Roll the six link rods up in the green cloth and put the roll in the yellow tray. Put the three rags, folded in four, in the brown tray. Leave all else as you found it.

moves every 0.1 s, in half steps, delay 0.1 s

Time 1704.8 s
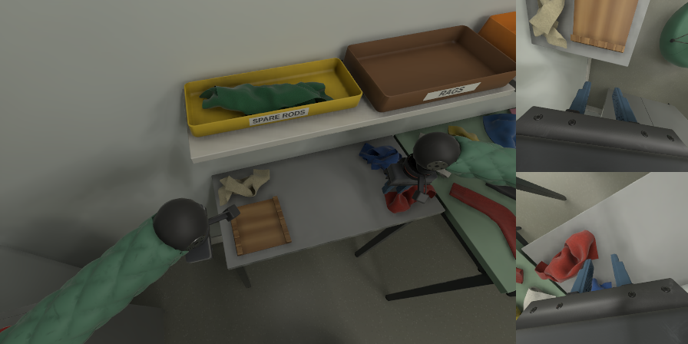C558 R601670336499600504400499492033e720623290 L466651294497598517521518404040e381610194

R506514508498462499500e493508505
R508514507498462499500e495510503
R509514508498462499500e495508503
R509516508498462499500e493504505
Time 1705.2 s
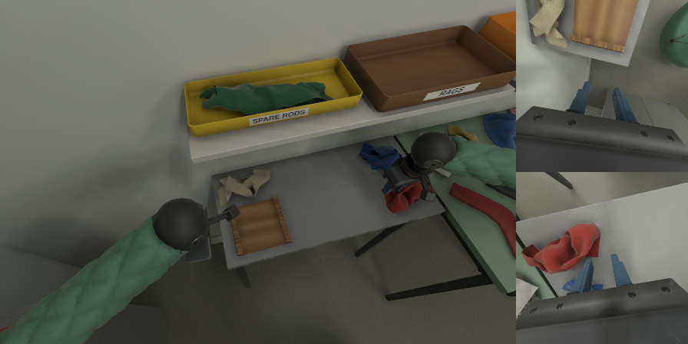C558 R603674338500600503406501466033e721624290 L466651294497598517521518404040e381610194

R508516507498464499500
R508514507498468499500
R508514507497470500500
R509514505497472500500
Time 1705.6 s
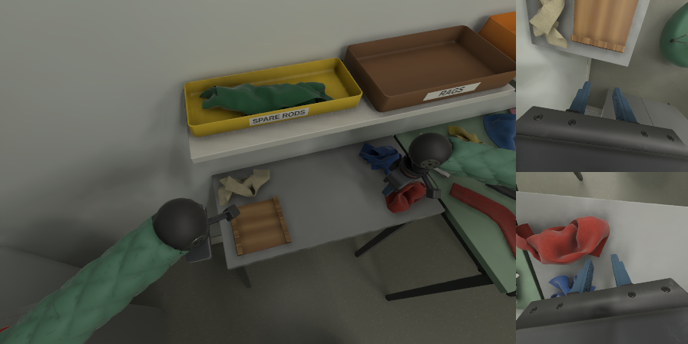C558 R604677340500600502416501446033e721624290 L466651294497598517521518404040e381610194

R507514504498476499500
R507514504500482500500
R509512502500488500500
R510512501500492500500
